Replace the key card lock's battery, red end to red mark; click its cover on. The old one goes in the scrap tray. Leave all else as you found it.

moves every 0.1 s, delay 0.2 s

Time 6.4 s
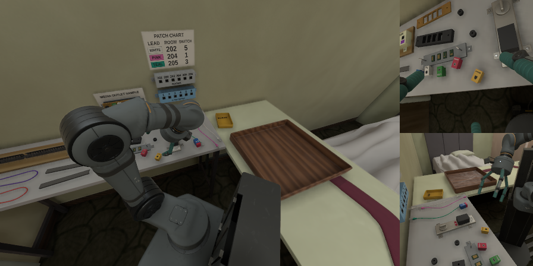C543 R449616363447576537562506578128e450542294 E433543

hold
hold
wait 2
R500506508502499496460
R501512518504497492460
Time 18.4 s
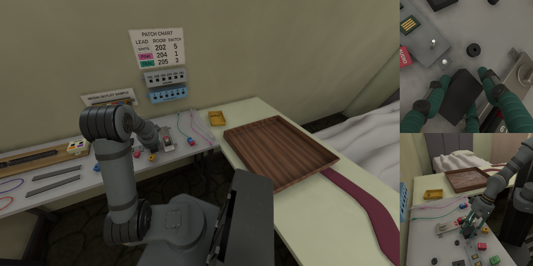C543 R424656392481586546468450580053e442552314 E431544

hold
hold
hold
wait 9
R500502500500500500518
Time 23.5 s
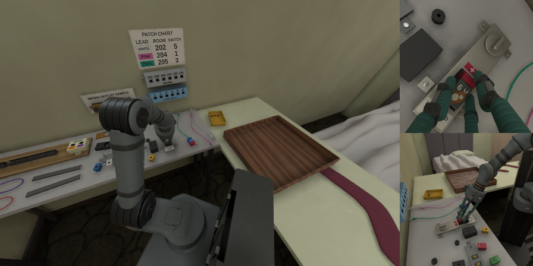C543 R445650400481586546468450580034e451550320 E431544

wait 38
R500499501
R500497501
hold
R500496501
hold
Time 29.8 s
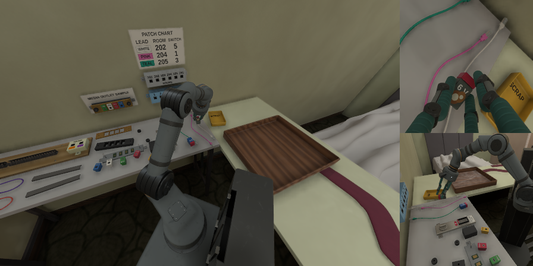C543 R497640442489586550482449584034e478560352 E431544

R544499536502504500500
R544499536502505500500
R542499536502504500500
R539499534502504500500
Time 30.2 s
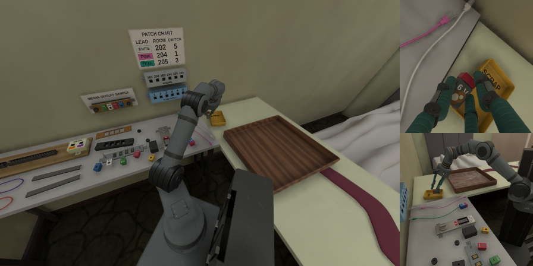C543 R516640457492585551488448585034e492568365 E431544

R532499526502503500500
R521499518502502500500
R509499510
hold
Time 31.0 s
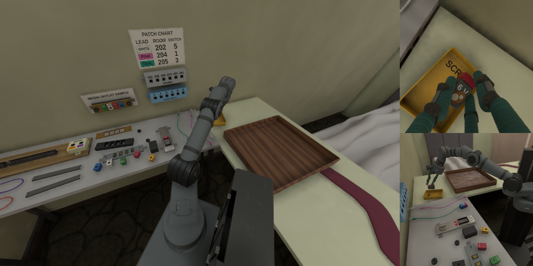C543 R533640471495584553493446584034e511583379 E431544

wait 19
R500511499
R500524498
R500533498
R499534498
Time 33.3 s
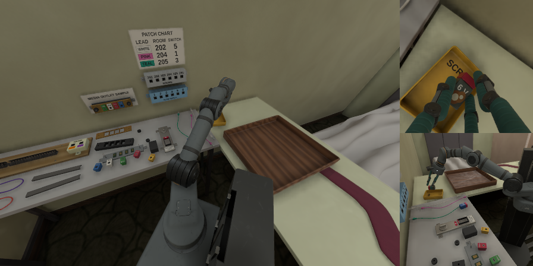C543 R533643471495584553493446584034e510583379 E431544

R500528498
R500518498
R500512499
R499509499
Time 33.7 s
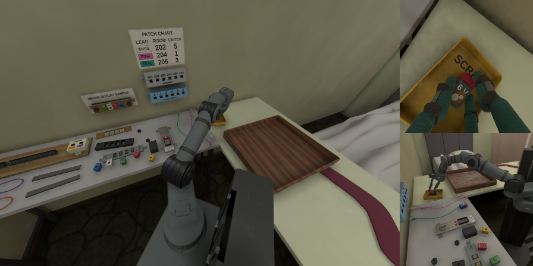C543 R533656470495584553493446584034e509587379 E431544

R500506500
hold
hold
hold
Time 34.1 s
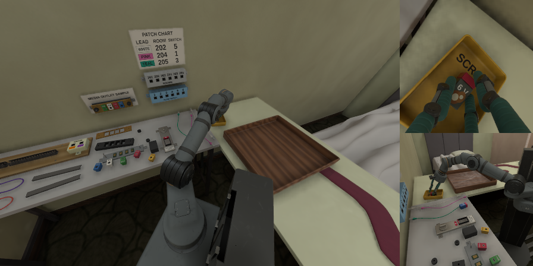C543 R533658470495584554493446584034e508588379 E431544

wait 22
R500503500
R500502500500500500513
hold
R501501500
hold
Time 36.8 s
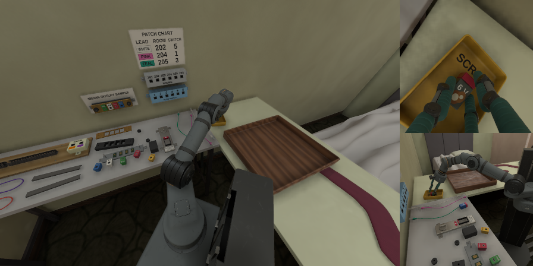C543 R533658470495584553493446584034e508588379 E431544

R501498500
R500495500
R500490500
R500481500
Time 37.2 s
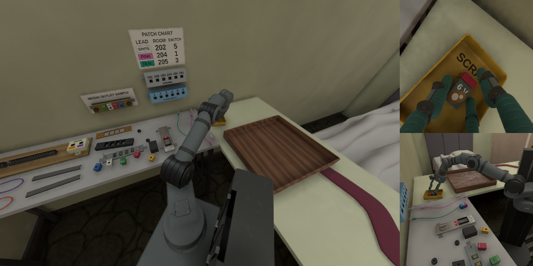C543 R533659470495584553493446584047e508588379 E431544

R498475497500499499500
R490477486497495496500
R481483473494490494500
R475486464492486493500
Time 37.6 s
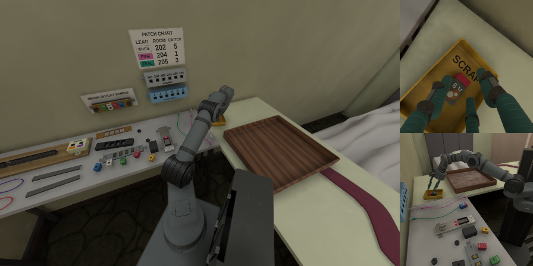C543 R533651469495584554492446584047e508585378 E431544

R474489460491485492507
R473492458491484493500
R472494457490483494500
R472496457490483495500
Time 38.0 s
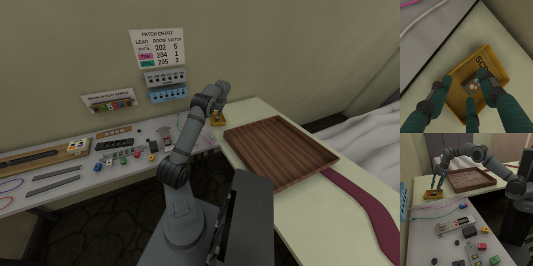C543 R523645456495589545472456585047e499573371 E431544

R472497457490483496500
R472498456490483496500
R472498457490483495500
R472498457490483495500
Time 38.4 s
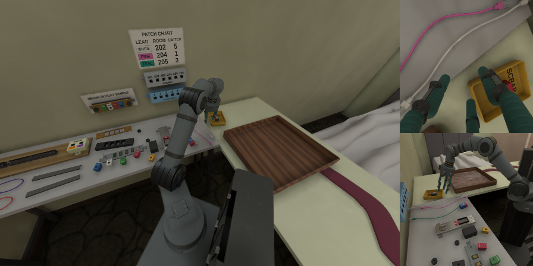C543 R512642438493595532448469580054e490562362 E431544

R472497457490482496500
R473497456490482496500
R473497456490483495500
R472497456490483495500
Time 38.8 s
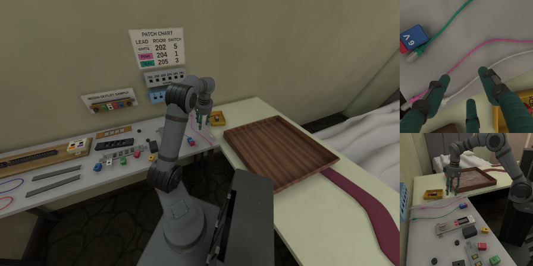C543 R501641422494598520430482569054e481555353 E431544

R473498459490483495500
R481499470492482497500
R489499483495479498500
R496500492497468499500
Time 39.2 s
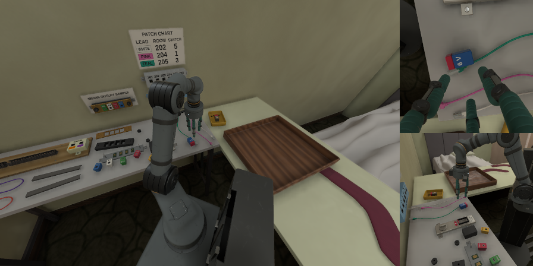C543 R488639401499600505412497548054e472550344 E431544

R499500498499456500500
R500500500499449500500
R500501500499447500500
R500501500499447500500
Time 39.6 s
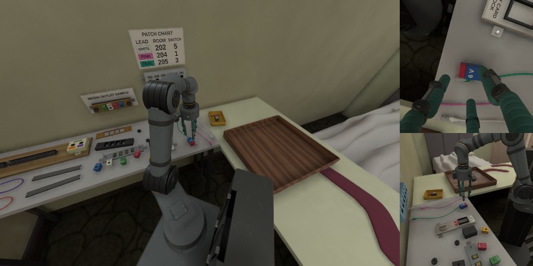C543 R485639397500600501400500503054e470548342 E431544

R500500500500447500500
R500500500500447500500
R500500499500447500500
R500500500500447500500e502500500
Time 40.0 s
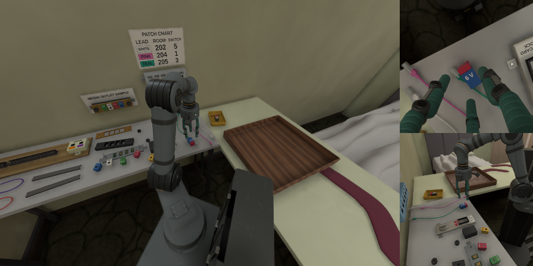C543 R485639397500600500428500430054e472547342 E431544

R500500500499447500500
R499500500499448500500
R500501500500452500500
R501507500500466500500
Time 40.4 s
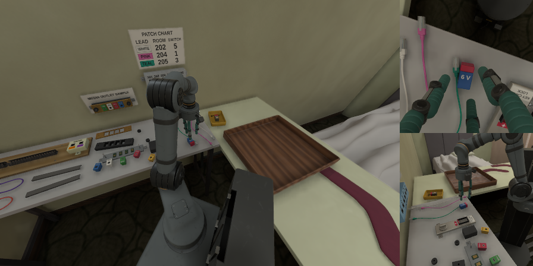C543 R485639397500600500500500400054e473547342 E431544

R500514500500480500500
R499521500500491500500
R500523500
R501515500
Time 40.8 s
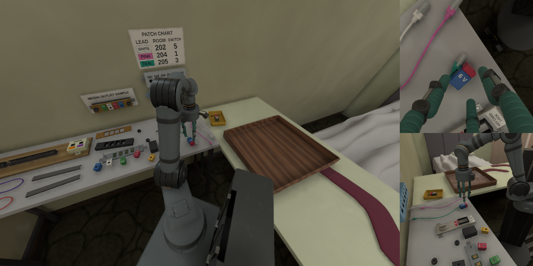C543 R485642397500600500550500413054e475547343 E431544

hold
hold
hold
R499508500500501500500
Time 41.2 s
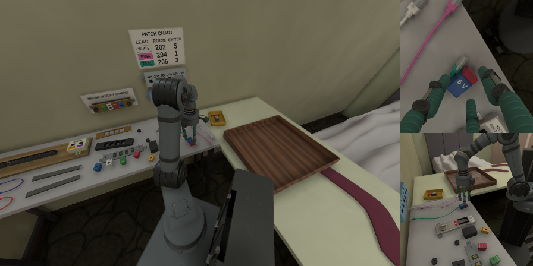C543 R485649397500600500552500415054e475548345 E431544

R499515501
R499516501
R500512500
R500506499
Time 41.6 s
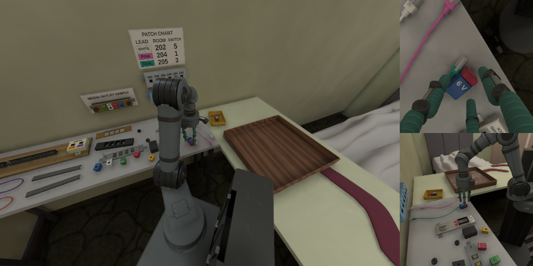C543 R485651397500600500551500414054e475548346 E431544

hold
R500500500
hold
R500500500500501500460
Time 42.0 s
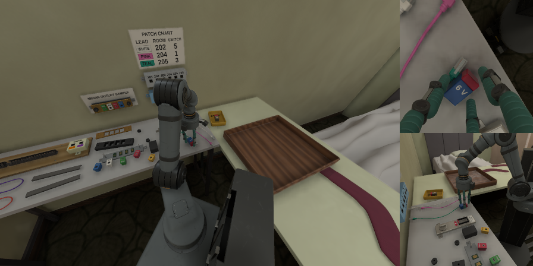C543 R485655397500600500551500414054e475549348 E431544

R500500500500500500460
R500500500500500500460
R500500500500500500460
R500500500500500500461
hold
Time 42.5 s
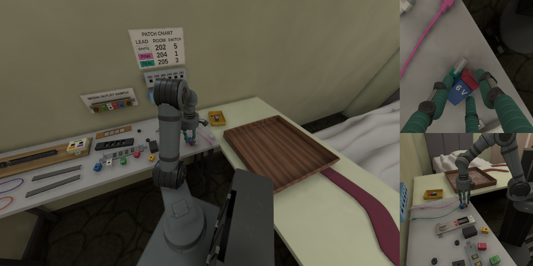C543 R485655397500600500551500414039e475549348 E431544

hold
hold
hold
hold
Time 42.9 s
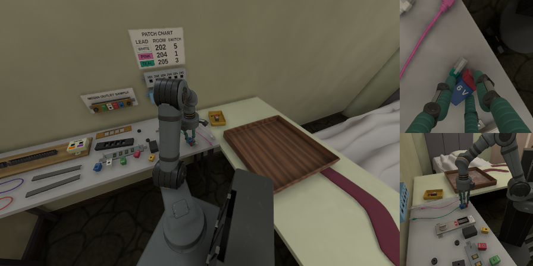C543 R485655397500600500551500414034e475549348 E431544

R500499500
R500495500
R500489501
R500480500
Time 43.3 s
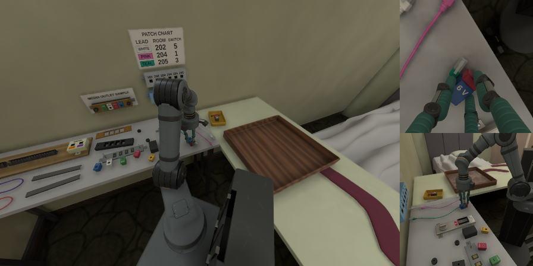C543 R485655397500600500551500414034e475549348 E431544

R500475500500503500500
R500482500500518500500
R500493500500534501500
R500500500500544501500
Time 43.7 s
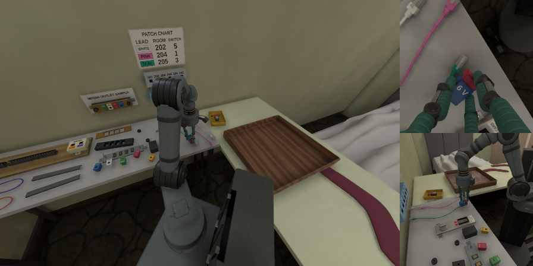C543 R485647397500600500549500413034e475547344 E431544

R500501500500548500500
R500500500500549500500
R500500500500549500500
R500500500500550500500
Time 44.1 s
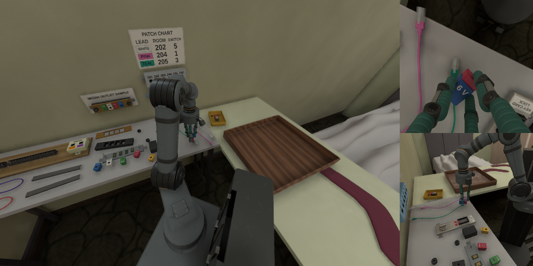C543 R485646397500600500491500400034e473548344 E431544

R500500500500550500500
R500500500500551500500
R500499500500550500500
R500499500500550500500
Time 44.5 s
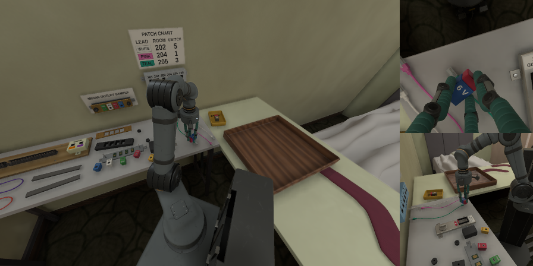C543 R485646397500600500433500426034e472549344 E431544

R500500500500550500500
R500500500500548500500
R499500500500545500500
R494498501500535500500
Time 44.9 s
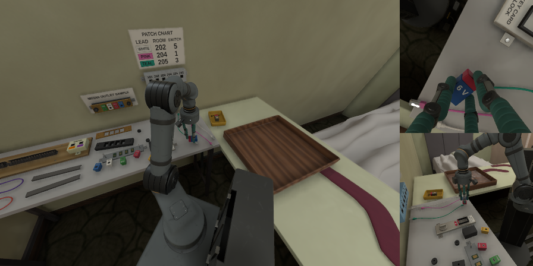C543 R485646397500600500400500502034e470550344 E431544

R488495501500524500500
R475492502500519499500
R464490503501518500500
R460493503501518500500
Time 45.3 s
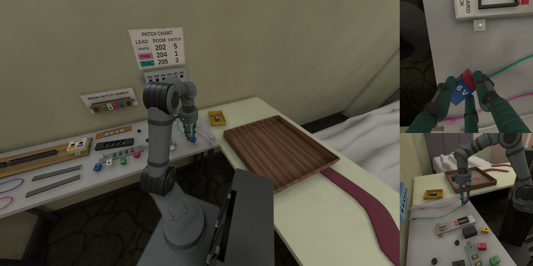C543 R482645397499600500415500552034e468550344 E431544

R461497503500518500500
R462501504500518500500
R461503504500518501500
R461506503500518501500
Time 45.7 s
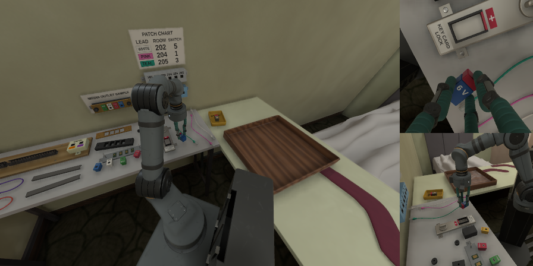C543 R469642398500600500430500571034e460551342 E431544

R465509503501517500500
R472509503501514500500
R480507502501509501500
R490504501500505501500
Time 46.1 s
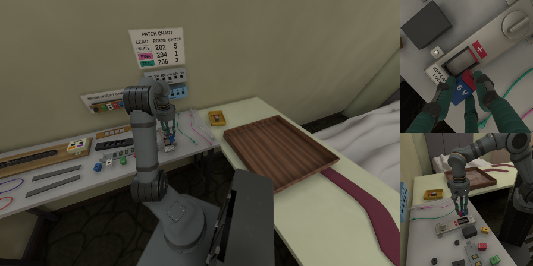C543 R450645400500600500454500589034e452553343 E431544

hold
hold
hold
hold
